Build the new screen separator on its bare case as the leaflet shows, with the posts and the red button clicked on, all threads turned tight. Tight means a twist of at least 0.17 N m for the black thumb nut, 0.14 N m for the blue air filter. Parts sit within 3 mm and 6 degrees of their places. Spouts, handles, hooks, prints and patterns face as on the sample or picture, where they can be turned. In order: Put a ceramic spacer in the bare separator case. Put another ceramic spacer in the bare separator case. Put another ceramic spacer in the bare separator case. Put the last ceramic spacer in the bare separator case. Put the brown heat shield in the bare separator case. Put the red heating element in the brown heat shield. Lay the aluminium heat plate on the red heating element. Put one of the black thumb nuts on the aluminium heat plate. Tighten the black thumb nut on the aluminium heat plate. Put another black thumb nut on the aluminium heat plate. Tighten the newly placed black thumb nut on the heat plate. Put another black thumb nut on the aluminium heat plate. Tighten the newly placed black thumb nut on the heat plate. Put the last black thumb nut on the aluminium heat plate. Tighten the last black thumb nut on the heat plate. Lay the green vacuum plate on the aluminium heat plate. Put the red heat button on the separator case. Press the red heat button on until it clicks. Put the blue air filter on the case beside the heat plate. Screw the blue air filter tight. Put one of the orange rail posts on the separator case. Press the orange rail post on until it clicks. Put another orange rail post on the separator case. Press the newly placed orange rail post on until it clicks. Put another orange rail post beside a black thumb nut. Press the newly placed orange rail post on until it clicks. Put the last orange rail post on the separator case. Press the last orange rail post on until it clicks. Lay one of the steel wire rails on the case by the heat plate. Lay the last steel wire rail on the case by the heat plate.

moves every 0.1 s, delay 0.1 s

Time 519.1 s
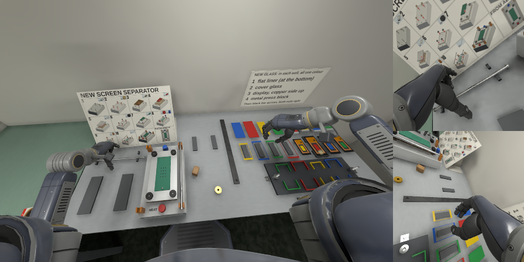C551 R581614328500600500417500556028t515525624i524568625m506568625r490541566l478539559e626576243 L400648324499600504509505401071t515512623i515395624m506457575r490460566l479461560e402618220 E494552

L499505499497501499500t500488500i500512497
L499502499t500492500i500513488
Li501514483
Lt500499497i501511487
Lt500494493i501510494
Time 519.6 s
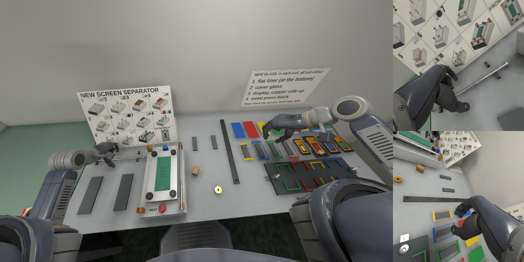C551 R581614328500600500417500556028t515525624i524568625m506568625r490541566l478539559e626576243 L400650323500600500508500400043t515496625i516419614m506457574r490460566l479461560e400617221 E494552

Lt501489484i501510498
Lt500490484i501511499
Lt501491489i501505500
Lt501491496i501504500
Lt501488499i500502500
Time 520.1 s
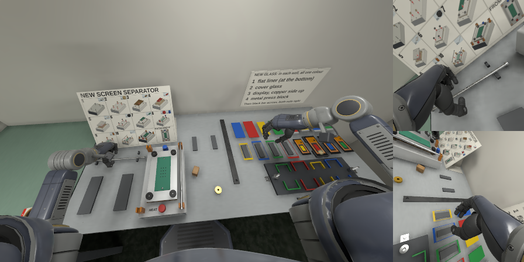C551 R581614328500600500417500556028t515525624i524568625m506568625r490541566l478539559e626576243 L400650323500600501508501400023t516483607i517434608m506457574r490460566l479461560e400617221 E494552

Lt501490500
Lt500498499i501506498m500500499l500500499
Lt500504500i500501500m500499500l501500500
Lt500499500l501500500
Lm500500501
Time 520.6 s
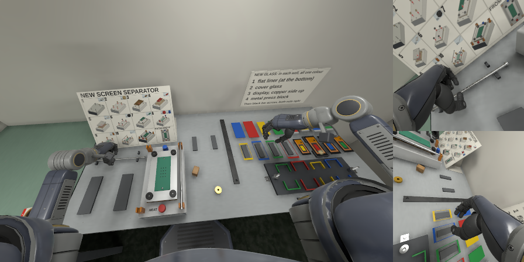C551 R581614328500600500417500556028t515525624i524568625m506568625r490541566l478539559e626576243 L400650323500600501508501400011t517474606i518439607m506457574r490460566l479461559e400617221 E494552

Lt501496500
Lt501491496i502509496m500500499r500500499l500500499
Lt500499500i500499500m500500499r500500501l499500500
hold
Li499495502m500500501r500500501
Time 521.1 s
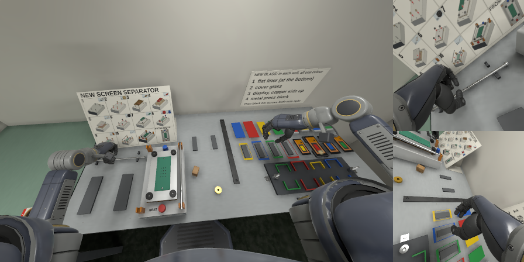C551 R581614328500600500417500556028t515525624i524568625m506568625r490541566l478539559e626576243 L400650323500600501508501400003t518467605i519441606m506456574r490460565l479461559e400617221 E494552

Ll501500500
L500500499
L500503499
L499508500
L498512500
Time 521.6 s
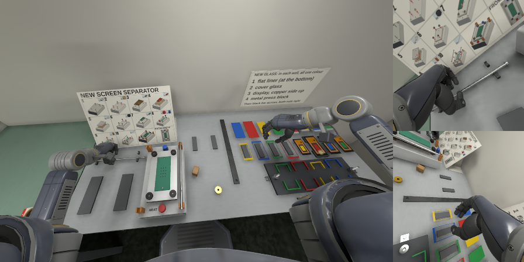C551 R581614328500600500417500556028t515525624i524568625m506568625r490541566l478539559e626576243 L400651323500600501508501400008t517470607i518436608m506456574r490460566l479461559e401618221 E494552

L498514500
L498513500
L499511499
L500508499
L500505499
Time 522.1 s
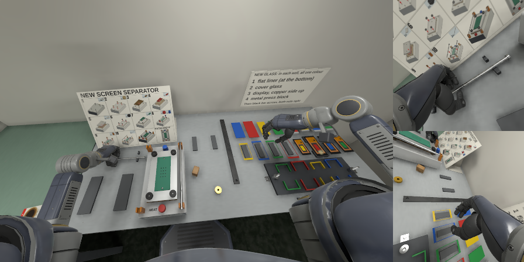C551 R581614328500600500417500556028t515525624i524568625m506568625r490541566l478539559e626576243 L399658324500600500508500400008t517470607i518436608m506456574r490460566l479461559e403619221 E494552

hold
L500502499499500500500
hold
hold
Lt500495500i500504501
hold
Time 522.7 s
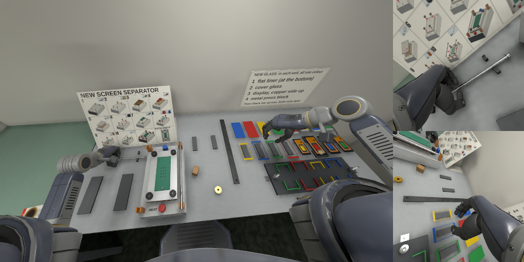C551 R580615328500600500417500556028t515525624i524568625m506568625r490541566l478539559e625576243 L399659324500600500508500400008t517470606i518436607m506456574r490460566l479461559e403620221 E494552

Li500505500
Lt500498500i501505500
Li501505500
Lt500499500
Lt500498500i500505500
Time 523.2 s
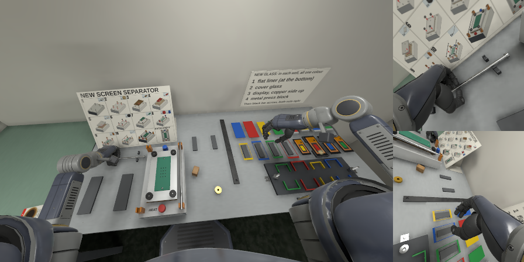C551 R580615328500600500417500556028t515525624i524568625m506568625r490541566l478539559e625576243 L399659324500600500508500400001t518464606i519441608m506456574r490460566l479461559e403620221 E494552

hold
Lt500501500i499500500
Lt500499498i500502498m500500498r500500498l500500499
Lt501498498i501503498m500500497r500500497l500500497
Lt501497498m500500497
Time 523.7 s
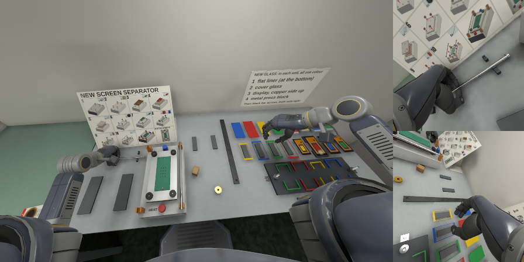C551 R580615328500600500417500556028t515525624i524568625m506568625r490541566l478539559e625576243 L399659324500600500508500400000t517464606i519443607m506456574r490460566l479461559e403620221 E494552

Lm500500497r500500497l501500497
Lt500498499m500500497r500500497
Lm500500497r500500497l500500498
Lm500500497r500500497l500500498
L500499498m500500497l500499498
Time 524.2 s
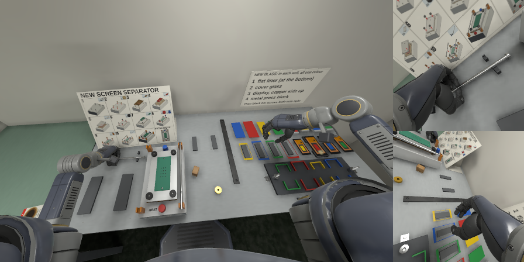C551 R581614328500600500417500556028t515525624i524568625m506568625r490541566l478539559e625576243 L399659324500600500508500400000t518463605i519444607m506456569r491460561l479461555e403620221 E494552

L500497498m500500497r499499498
L500494499l500499499
L500491499t500497499i500503499m500499498l500499499
L500490499r500499499
L500490500
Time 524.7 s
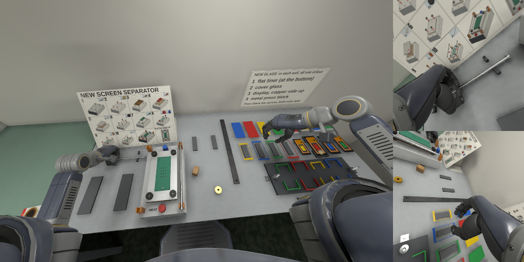C551 R581614328500600500417500556028t515525624i524568625m506568625r490541566l478539559e626576243 L399657324500600500508500400000t518463606i519444607m506456565r490459559l479459553e403619221 E494552

L500490500r500499499
L500492499r500499499
L500495499
hold
hold
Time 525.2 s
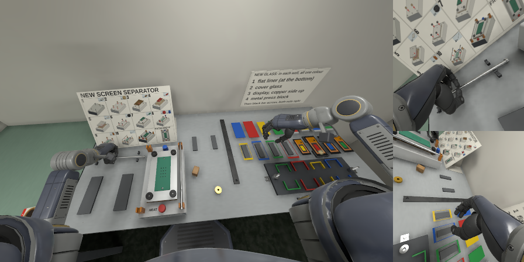C551 R581614328500600500417500556028t515525624i524568625m506568625r490541566l478539559e626576243 L399653324500600500508500400000t518463606i519444607m506455564r490458557l479459552e401618222 E494552

L500499499501500499500
L499497499501500498500
L499496499500500496500
L500495499500500494500
L500494499501500493500e495496500
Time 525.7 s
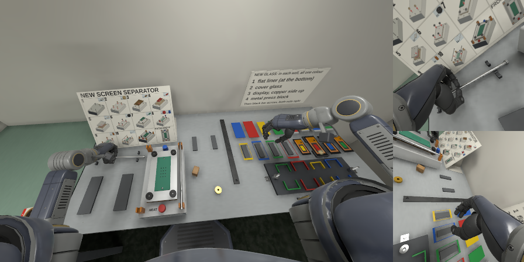C551 R581614328500600500417500556028t515525624i524568625m506568625r490541566l478539559e626576243 L399652324502600501508500400000t518463606i519444607m506455564r490458557l479459552e401618222 E494552

L499493499501500492500
L499493499500500492500
L500493499500500492500
L500493499501500492500
L500494499501500493500
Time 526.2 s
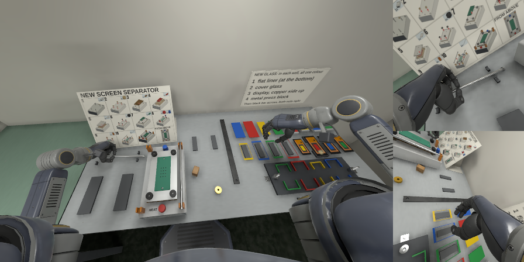C551 R581614328500600500417500556028t515525624i524568625m506568625r490541566l478539559e626576243 L400649324518598501508500400000t518463606i519444607m506455564r490458557l479459552e399616222 E494552

L500495499501500495500
L500497499
L500498499500500499500
L500499499
hold
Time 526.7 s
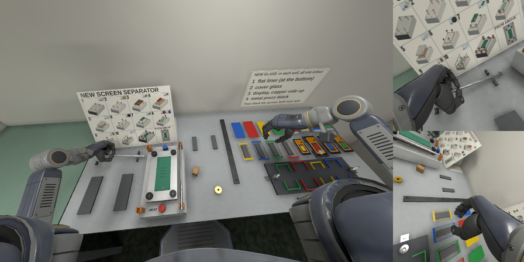C551 R581614328500600500417500556028t515525624i524568625m506568625r490541566l478539559e626576243 L400647324525597502508500400000t518463606i519444607m506455564r490458557l479459552e399616222 E494552

hold
L501499499500500501500
L502499499500500502500
L504499498500500504500
L504499497500500506500
L504499496500501507500
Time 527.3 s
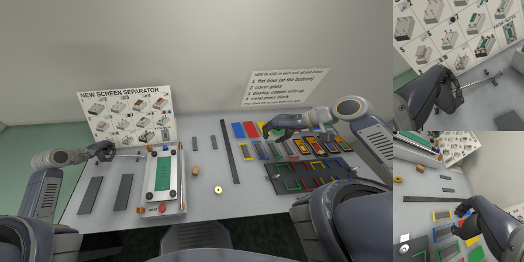C551 R581614328500600500417500556028t515525624i524568625m506568625r490541566l478539559e626576243 L401647324522597502508500400000t518463606i519444607m506455564r490458557l479459552e399616222 E494552

L503499495499501508500
L502500495499502508500
L501500495500502508500e498497496
L500501496500501507500
L500503496499501506500
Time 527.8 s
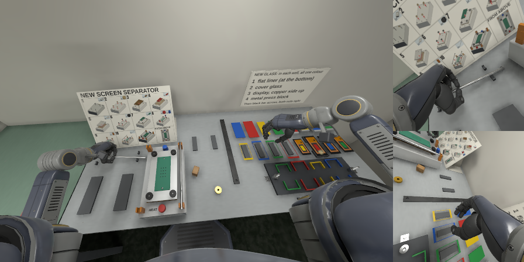C551 R581614328500600500417500556028t515525624i524568625m506568625r490541566l478539559e626576243 L402647321508600501505500400000t518463606i519444607m506455564r490458557l479459552e399616220 E494552

L501505497500501505500
L500505499500500503500
L500504499
L500503499500500501500
hold
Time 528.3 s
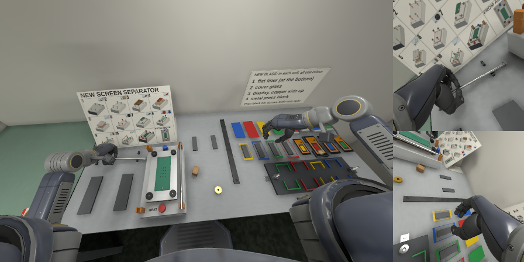C551 R581614328500600500417500556028t515525624i524568625m506568625r490541566l478539559e626576243 L401649321500600500505500400000t518463606i519444607m506455564r490458557l479459552e400617219 E494552

hold
hold
L500501500500501500500
L500503500500502500500
L500505500
L500506499
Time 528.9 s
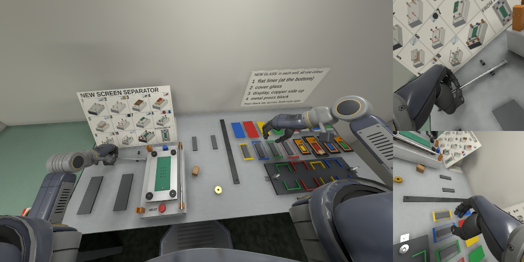C551 R581614328500600500417500556028t515525624i524568625m506568625r490541566l478539559e626576243 L401651321500600500503500400000t518463606i519444607m506455564r490458557l479459552e400617219 E494552

L500507499
L500507499
L499506499
L499506499t500497499i501504498
L500506499
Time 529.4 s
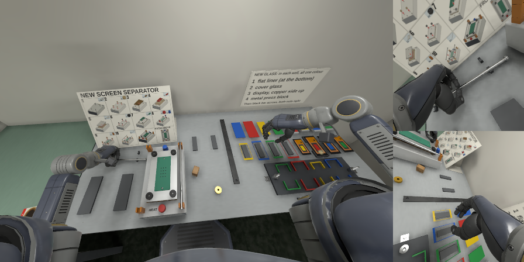C551 R581614328500600500417500556028t515525624i524568625m506568625r490541566l478539559e626576243 L401655321500600500503500400000t518463606i519444607m506455564r490458557l479459552e402618219 E494552

L500505499
L500504499
L500504499
hold
L500503499
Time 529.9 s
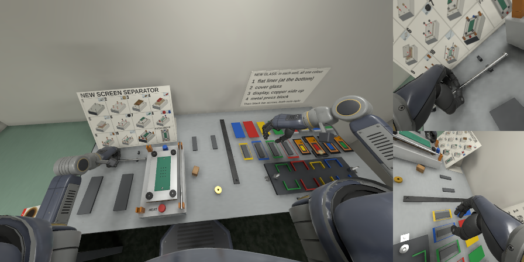C551 R580614328500600500417500556028t515525624i524568625m506568625r490541566l478539559e625576243 L401657321500600500503500400000t518463606i519445607m506455564r490458557l479459552e403619219 E494552

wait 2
Lt500499500i500501500
L500501499t500500501i500501500
Lt500502500i500498500
L499500500t500503501i500497500
Lt500504501i500496500
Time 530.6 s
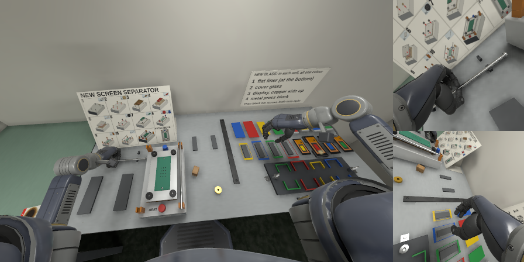C551 R580614328500600500417500556028t515525624i524568625m506568625r490541566l478539559e625576243 L401657321500600500503500400000t517465606i519444607m506455564r490458557l479459552e403619219 E494552

L500498499t500508500i499491500m500501503r500500502l500500502
L500494498t499513501i498488501m500501505
L500489498t499509501i498490501m500500506r500502506l501503503
L501482499500498500500t500503500m500500506r500501505l501502503
L502478498500496500500m500500505r500500504l500501503
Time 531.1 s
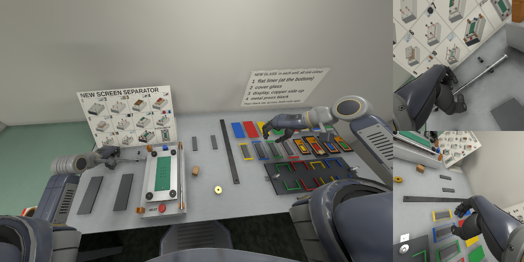C551 R581614328500600500417500556028t515525624i524568625m506568625r490541566l478539559e626576243 L401654321500600500503500400019t517478607i517431608m506456570r490459562l479461555e402618219 E494552

L502480498500496500500r500500502l500500502
L502485498500497500500r500500502l500500502
L501492498500498500500
Ll500500502
hold
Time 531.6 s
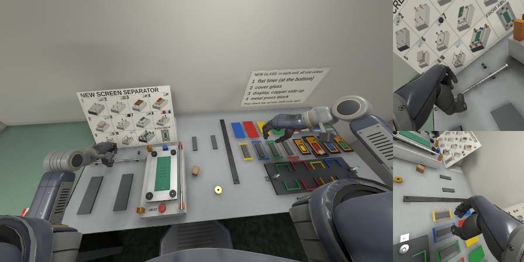C551 R581614328500600500417500556028t515525624i524568625m506568625r490541566l478539559e626576243 L402646320500600500509500400018t517476606i517430608m506456574r490459565l479461559e401617220 E494552

Lr500501501
hold
Lt500503504i500496506m500500505
Lt500511513i500485515m499496523
Lt500524517i501473516m498477542
Lt499530511i506475509m499446543
Lt499523504i506482501m500445526
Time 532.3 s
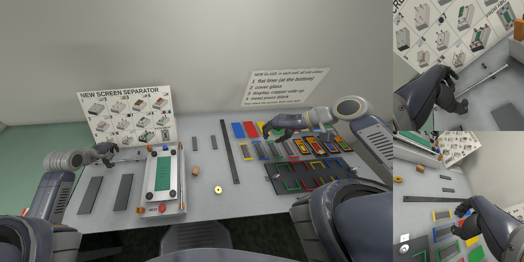C551 R581614328500600500417500556028t515525624i524568625m506568625r490541566l478539559e626576243 L402646320500600500509500400053t517494622i517407625m504444609r490460566l478461560e401617220 E494552

Lt498511500i505492499m502464507
Lt499505499i502496499m502484500
hold
hold
Lt500491501i500509501m500506499
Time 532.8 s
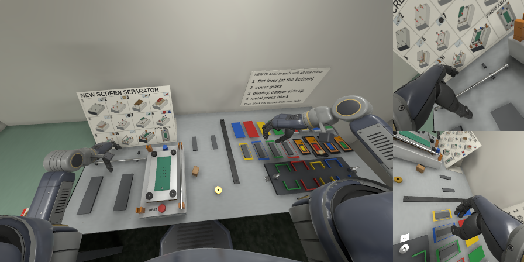C551 R581614328500600500417500556028t515525624i524568625m506568625r490541566l478539559e626576243 L402646320500600500509500400096t515512623i523395624m506394626r490460566l478461560e401617220 E494552

Lt499483502i500517502m500512500
Lt499484501i500515501m500512500
Lt500488500i500513500m500513500
Lt500489500i500511500m500512500
Lt500487500i500512500m500512500
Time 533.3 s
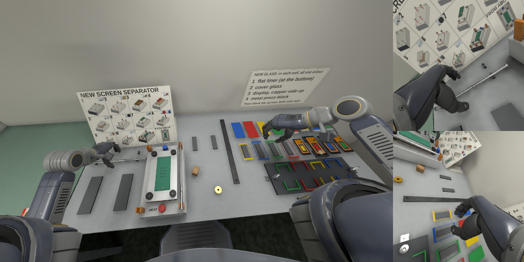C551 R581614328500600500417500556028t515525624i524568625m506568625r490541566l478539559e626576243 L402646320500600500509500400065t515493625i523415625m506410625r490460566l478461560e401617220 E494552

Lt500488500i500512500m500512500
Lt500490500i500510500m500512500
Lt500493500i500505500m500511500
Lt500497500i500503500m500505500
Lt500500499m500501500
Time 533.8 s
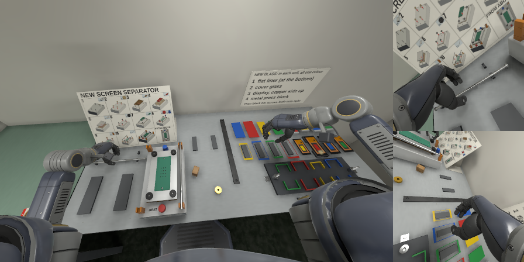C551 R581614328500600500417500556028t515525624i524568625m506568625r490541566l478539559e626576243 L402646320500600500509500400033t515477625i523429626m506429625r490460566l478461560e401617220 E494552

Lt501491498i500506499m500504499r500499498l501500499
Lt500499500i500501500m500501500r500499500l501500500
Lt500492499i500504499m500504499r500500499l500499499
Lt500503501i500497501m500499501r500500501l500500501
Li500498500
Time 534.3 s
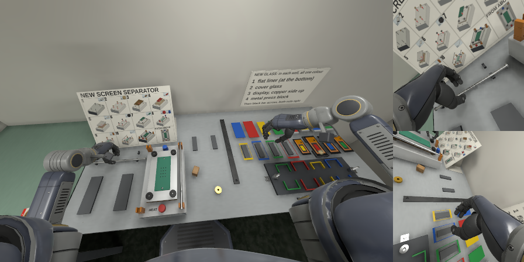C551 R581614328500600500417500556028t515525624i524568625m506568625r490541566l478539559e626576243 L402646320500600500509500400023t515472624i523434625m506432625r490460565l479461559e401617220 E494552

Lt500504501
L500501500
L500505500
L500509500
L499514500e504502497
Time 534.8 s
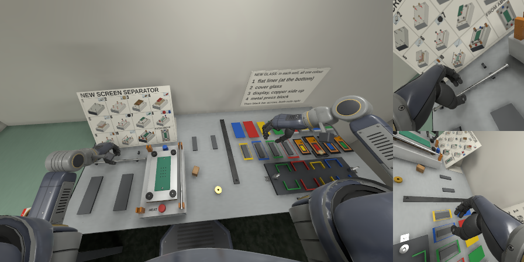C551 R581614328500600500417500556028t515525624i524568625m506568625r490541566l478539559e626576243 L402647321500600500509500400029t515475625i523431625m506431626r490459566l479461560e401618220 E494552

L499516500e504502496
L500512499
L500507499
hold
hold
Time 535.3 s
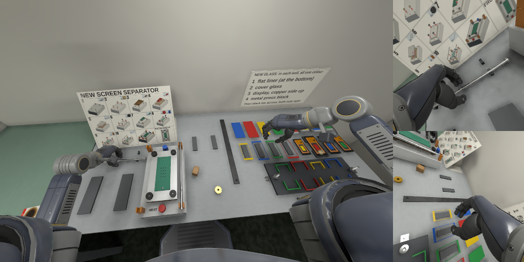C551 R581615328500600500417500556028t515525624i524568625m506568625r490541566l478539559e626576243 L402654321500600500509500400029t515475625i523431625m506431626r490459566l479461560e403619219 E494552

Lt500498500m500502500
Lt500494500i500504501m500506500
Lt500494500
Lt500494500i500505500m500506500
Lt500495500i500507500m500506500
Lt500495500i500507500m500506500
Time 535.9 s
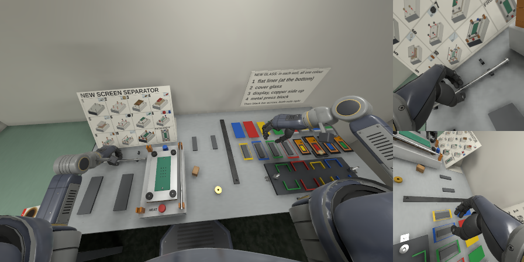C551 R581615328500600500417500556028t515525624i524568625m506568625r490541566l478539559e626576243 L402654321500600500509500400017t515469625i523436626m506438626r490459566l479461560e403619219 E494552

Lt500495500i500507500m500506500
Lt500495499i500507499m500506499
Lt500495499i500507499m500506499
Lt500497499i500502499m500502499l500500499
Lt500491497i499503498m499504498r500500498l500499498
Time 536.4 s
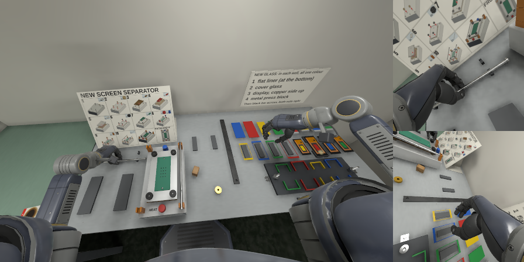C551 R581615328500600500417500556028t515525624i524568625m506568625r490541566l478539559e626576243 L402654321500600500509500400004t515464625i524445626m507445626r490459566l479461560e403619219 E494552

Lt501485495i499505498m499506497r500500497l501500497
Lt501485494i499507497m499507496l501500497
Lt501486495r500500497l501500497
Li498507497r500500497
Li498507498r500500497l500500498
